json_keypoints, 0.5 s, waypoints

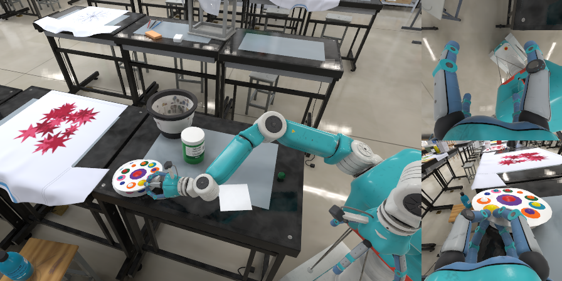R 734 -548 865, 69 -66 -29, -58 -28 -76, 14, tips 0 -11 122, 12 0 122, 0 16 123, -15 0 123. L 417 -34 1050, 0 0 -100, 0 -100 0, 126, tips 0 73 123, 73 0 123, 0 -73 123, -73 0 123. Camera 803 6 1563, -35 -64 -68, -88 47 1
{"right": {"points": [651.1, -467.8, 898.8, 743.9, -542.7, 877.5, 724.0, -552.3, 851.6], "thumb": [0.0, -11.3, 122.0], "index": [11.7, 0.0, 122.3], "middle": [0.0, 16.2, 122.5], "ring": [-14.7, 0.0, 123.0]}, "left": {"points": [417.4, -34.3, 1169.6, 417.3, -107.3, 1049.6, 417.3, 38.8, 1049.6], "thumb": [0.0, 72.7, 123.1], "index": [72.8, 0.0, 123.1], "middle": [0.0, -72.8, 123.1], "ring": [-72.8, 0.0, 123.1]}}

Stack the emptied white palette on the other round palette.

{"right": {"points": [651.1, -467.4, 897.5, 739.9, -544.3, 870.8, 728.2, -549.9, 855.6], "thumb": [0.0, -9.8, 121.0], "index": [9.2, 0.5, 120.8], "middle": [0.5, 13.2, 121.0], "ring": [-11.2, 0.5, 121.0]}, "left": {"points": [417.1, -34.2, 1169.8, 417.1, -107.3, 1049.8, 417.0, 38.8, 1049.8]}}
